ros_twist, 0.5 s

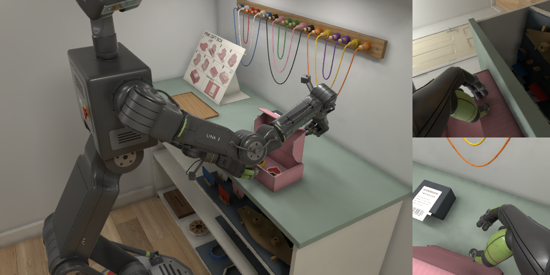R 632 -149 961, -32 47 -82, 95 8 -32, 46, tips 15 17 124, 24 77 125, 7 77 125, -10 40 66, -22 39 60. L 421 -153 867, 90 5 -43, -6 100 0, 13, tips 15 -33 124, 23 -61 125, 6 -61 125, -10 -40 66, -22 -39 60. Base. Camera -187 -1003 1614, 39 77 -51, 88 -47 -2

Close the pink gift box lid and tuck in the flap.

right_twist: {linear: {x: -0.041, y: 0.003, z: -0.004}, angular: {x: -0.01, y: 0.19, z: 0.02}}
right_gripper: {position: 0.047}
right_thumb: {thumb_x: 0.000, thumb_y: 0.000, thumb_z: 0.000}
right_index: {index_x: 0.000, index_y: 0.002, index_z: 0.000}
right_middle: {middle_x: 0.000, middle_y: 0.000, middle_z: 0.000}
right_ring: {ring_x: 0.000, ring_y: 0.000, ring_z: 0.000}
right_little: {little_x: 0.000, little_y: 0.000, little_z: 0.000}
left_twist: {linear: {x: 0.000, y: 0.000, z: 0.000}, angular: {x: 0.00, y: 0.00, z: 0.00}}
left_gripper: {position: 0.013}
left_thumb: {thumb_x: 0.000, thumb_y: 0.000, thumb_z: 0.000}
left_index: {index_x: 0.000, index_y: 0.000, index_z: 0.000}
left_middle: {middle_x: 0.000, middle_y: 0.000, middle_z: 0.000}
left_ring: {ring_x: 0.000, ring_y: 0.000, ring_z: 0.000}
left_little: {little_x: 0.000, little_y: 0.000, little_z: 0.000}
cmd_vel: {linear: {x: 0.000, y: 0.000}, angular: {z: 0.000}}
